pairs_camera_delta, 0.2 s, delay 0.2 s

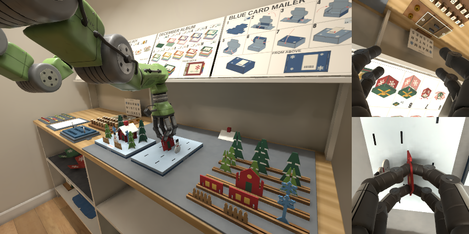R -38 83 685, 15 97 18, -78 0 63, 0, tips 19 -5 145, 18 7 146, -18 6 146, -18 -6 146. L -358 -240 920, 20 56 80, -98 13 15, 85, tips 18 50 147, 18 -51 146, -18 -51 146, -18 51 146. Base. Camera 348, -5 -96 -27

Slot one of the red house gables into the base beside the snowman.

R: position x=+10 y=+3 z=-8 rotation rx=+5.1 ry=-1.8 rz=+5.6 thumb thumb_x=+0 thumb_y=+29 thumb_z=-20 index index_x=+0 index_y=-42 index_z=-34 middle middle_x=+0 middle_y=-41 middle_z=-34 ring ring_x=+0 ring_y=+41 ring_z=-33 | L: position x=-1 y=+0 z=+0 rotation rx=+0.0 ry=+0.1 rz=+0.1 grip=-1 thumb thumb_x=+0 thumb_y=-1 thumb_z=+0 index index_x=+0 index_y=+0 index_z=+0 middle middle_x=+0 middle_y=+0 middle_z=+0 ring ring_x=+0 ring_y=+0 ring_z=+0 | base forward=+0 left=+0 turn_left=+0.0
